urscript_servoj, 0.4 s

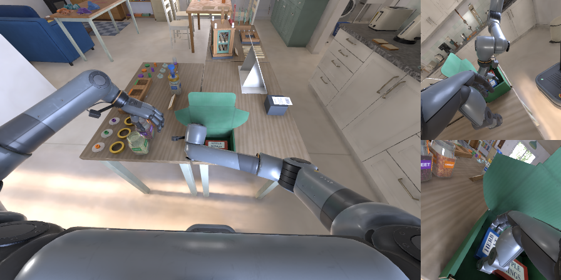R joints 44 16 -70 89 9 -79 80, 549 80 888, 1 0 -100, 100 0 1, 70, tips 18 3 124, 27 89 125, 6 90 125, -16 89 121. L joints 26 73 -21 110 108 -76 -54, 502 262 1035, 0 -1 -100, -7 100 -1, 52, tips 17 -13 123, 27 -81 125, 6 -81 125, -16 -81 121. Torso joints 737. Base. Head 2 54. Camera 123 2 1482, 59 2 -81, 3 -100 0
servoj([0.7621, 0.2836, -1.2232, 1.5563, 0.1559, -1.3803, 1.4024]) # right
rq_move(70) # right
set_thumb([0.018, 0.003, 0.124]) # right
set_index([0.027, 0.089, 0.125]) # right
set_middle([0.006, 0.090, 0.125]) # right
set_ring([-0.016, 0.089, 0.121]) # right
servoj([0.4496, 1.2673, -0.3661, 1.9138, 1.8876, -1.3300, -0.9503]) # left
rq_move(117) # left
set_thumb([0.017, -0.013, 0.123]) # left
set_index([0.027, -0.081, 0.125]) # left
set_middle([0.006, -0.081, 0.125]) # left
set_ring([-0.016, -0.081, 0.121]) # left
set_torso([0.737])
set_base([0.000, 0.000, 0.0000])
set_head([0.0275, 0.9435])

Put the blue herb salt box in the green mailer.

servoj([0.7309, 0.2593, -1.2702, 1.4505, 0.1133, -1.2812, 1.4396]) # right
rq_move(109) # right
set_thumb([0.018, 0.009, 0.124]) # right
set_index([0.027, 0.086, 0.125]) # right
set_middle([0.006, 0.088, 0.124]) # right
set_ring([-0.016, 0.088, 0.121]) # right
servoj([0.4498, 1.2679, -0.3652, 1.9153, 1.8886, -1.3303, -0.9486]) # left
rq_move(118) # left
set_thumb([0.017, -0.012, 0.123]) # left
set_index([0.027, -0.080, 0.125]) # left
set_head([0.0264, 0.9442])
